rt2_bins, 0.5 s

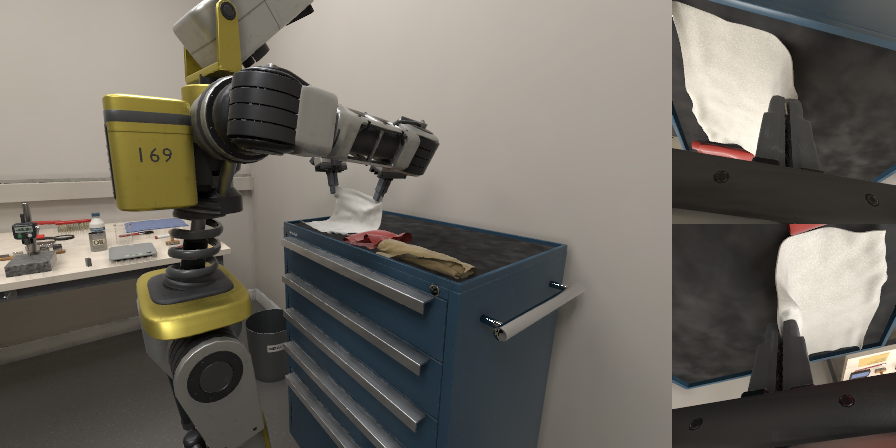R 528 97 503, -6 43 -90, -100 -5 5, 2. L 521 327 504, -5 -31 -95, 100 1 -5, 2. Base. Camera -117 -626 614, 55 81 -20, 83 -56 0

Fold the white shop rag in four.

0 119 128 129 128 117 123 248 118 129 129 128 117 131 248 128 128 128
